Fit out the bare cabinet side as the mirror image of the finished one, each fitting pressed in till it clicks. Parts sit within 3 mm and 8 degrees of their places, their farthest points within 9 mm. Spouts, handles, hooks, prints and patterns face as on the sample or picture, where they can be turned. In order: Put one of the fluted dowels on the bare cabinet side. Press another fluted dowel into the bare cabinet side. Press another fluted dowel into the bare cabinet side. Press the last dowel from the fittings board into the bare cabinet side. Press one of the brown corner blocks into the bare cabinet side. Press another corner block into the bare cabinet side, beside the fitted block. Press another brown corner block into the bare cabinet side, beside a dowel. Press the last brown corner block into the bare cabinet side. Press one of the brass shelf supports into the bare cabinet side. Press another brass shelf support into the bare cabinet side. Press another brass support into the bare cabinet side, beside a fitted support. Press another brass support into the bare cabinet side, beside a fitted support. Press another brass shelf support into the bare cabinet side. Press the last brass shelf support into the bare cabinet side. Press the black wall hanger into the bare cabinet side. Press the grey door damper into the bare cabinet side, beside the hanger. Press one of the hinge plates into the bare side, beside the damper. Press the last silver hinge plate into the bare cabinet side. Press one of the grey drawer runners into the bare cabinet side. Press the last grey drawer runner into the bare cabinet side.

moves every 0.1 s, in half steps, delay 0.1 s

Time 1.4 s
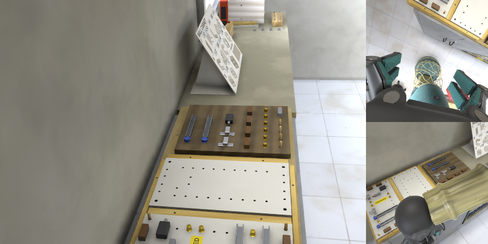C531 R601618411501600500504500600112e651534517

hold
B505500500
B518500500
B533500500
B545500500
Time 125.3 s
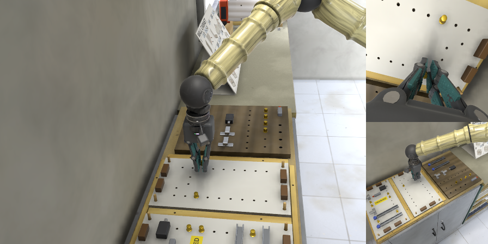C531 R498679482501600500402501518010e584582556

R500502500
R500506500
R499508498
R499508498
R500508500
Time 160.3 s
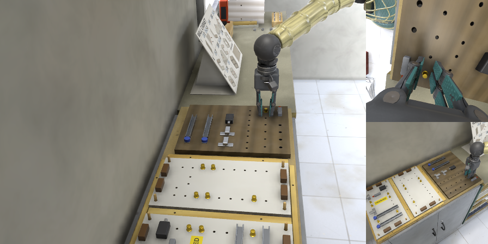C531 R558682557501600500402501518025e655599623

hold
hold
hold
R502496499
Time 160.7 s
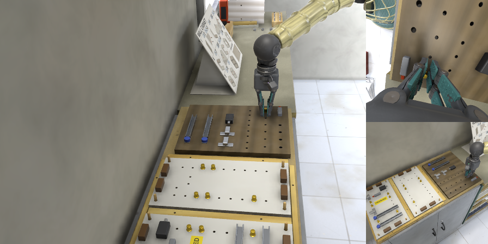C531 R558682557501600500402501518010e655599623

R502484499
R500468497e506498501
R498458491
R497458482
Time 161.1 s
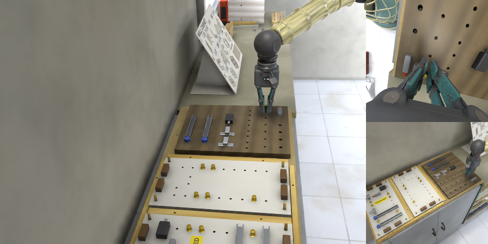C531 R558678557501600500402501518010e656599623

R489464461
R484476437
R478486412e441446454
R474494395e427448445
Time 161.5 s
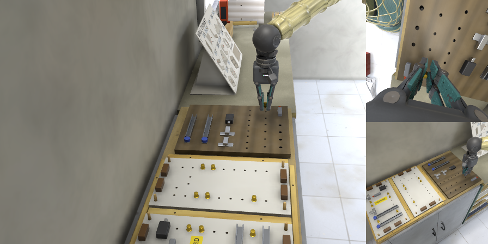C531 R555671547501600500402501518010e651591618

R471498390e422450438
R471498390e424452434
R473500389e426456430
R473500389e427462427
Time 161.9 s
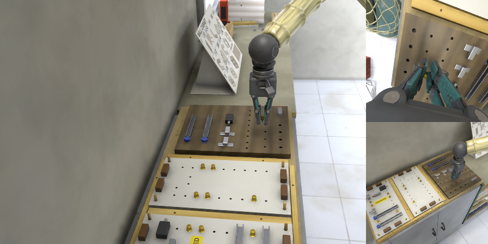C531 R549671523502600501402501518010e634579604

R473500389e428468426
R473500389
R471502390
R472504391497500502500e435484421
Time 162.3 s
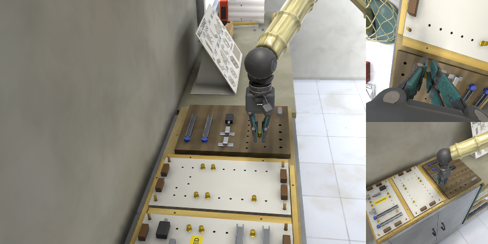C531 R543671499502600501402502518010e617571586

R475508402e442494431
R479516418
R484522442
R488524459
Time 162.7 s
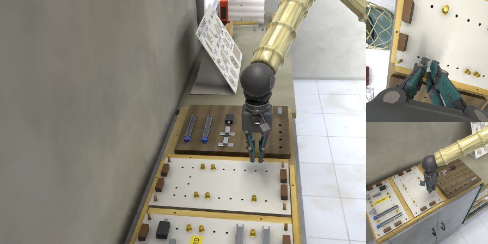C531 R538674479501600500402501518010e604568569

R493522478
R498520491
R500512497
hold
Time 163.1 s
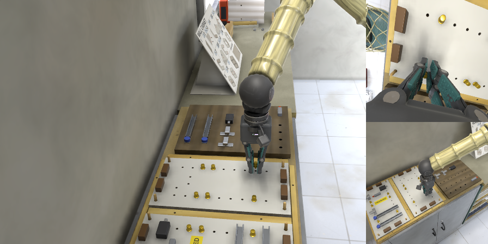C531 R536679475501600500402501518010e599568563

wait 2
R500502500
R500506500
R500508500
R500508500
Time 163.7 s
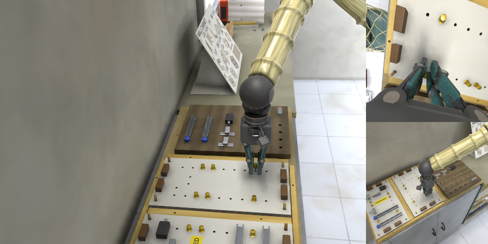C531 R536679475501600500402501518010e598569563

R500508500
R500510500e492512503
R500516500e492512503
R500522500
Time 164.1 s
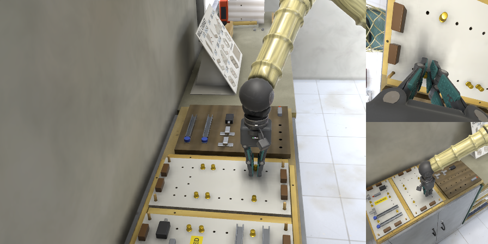C531 R536681475501600500402501518010e597570564

R500526500
R500534500
R498536501
hold
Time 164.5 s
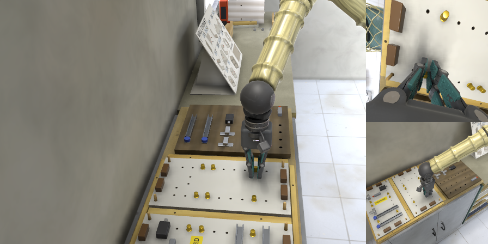C531 R536683475500600501402500518010e597570562

R498518501
R498506501
R500498500
R500494500
